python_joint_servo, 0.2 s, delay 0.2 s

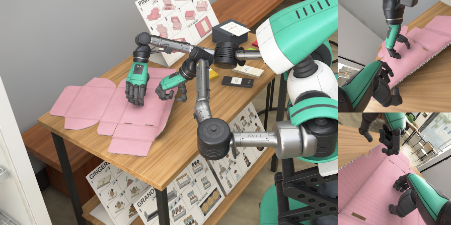R joints 95 23 -38 54 81 -94 -62, 700 -153 17, 2 1 -100, 10 99 1, 47, tips 8 16 123, 20 79 125, 4 78 125, -12 79 122, -28 81 109. L joints 112 11 -76 97 50 -99 70, 579 -71 63, 4 10 -99, -99 10 -3, 20, tips 16 -22 106, 17 -70 107, 6 -44 73, -10 -41 65, -21 -39 59. Torso joints 57. Base. Camera 372 1216 1040, 13 -78 -62, -99 -12 -6
right.servo_j([1.655, 0.394, -0.656, 0.940, 1.415, -1.649, -1.090])
right.gripper.move(0.047)
right.move_thumb(0.008, 0.016, 0.123)
right.move_index(0.020, 0.079, 0.125)
right.move_middle(0.004, 0.078, 0.125)
right.move_ring(-0.012, 0.079, 0.122)
right.move_little(-0.028, 0.081, 0.109)
left.servo_j([1.958, 0.192, -1.328, 1.692, 0.873, -1.731, 1.217])
left.gripper.move(0.020)
left.move_thumb(0.016, -0.022, 0.106)
left.move_index(0.017, -0.070, 0.107)
left.move_middle(0.006, -0.044, 0.073)
left.move_ring(-0.010, -0.041, 0.065)
left.move_little(-0.021, -0.039, 0.059)
torso.move(0.057)
base.move(0.000, 0.000, 0.000)

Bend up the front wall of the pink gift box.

right.servo_j([1.681, 0.391, -0.658, 0.868, 1.403, -1.662, -1.088])
right.gripper.move(0.042)
right.move_thumb(0.015, 0.020, 0.124)
right.move_index(0.021, 0.077, 0.126)
right.move_middle(0.004, 0.077, 0.125)
left.servo_j([1.924, 0.182, -1.356, 1.651, 0.837, -1.688, 1.211])
left.gripper.move(0.012)
left.move_thumb(0.018, -0.027, 0.106)
left.move_index(0.018, -0.065, 0.107)
left.move_middle(0.006, -0.044, 0.074)
left.move_ring(-0.010, -0.040, 0.067)
left.move_little(-0.021, -0.039, 0.060)
torso.move(0.056)
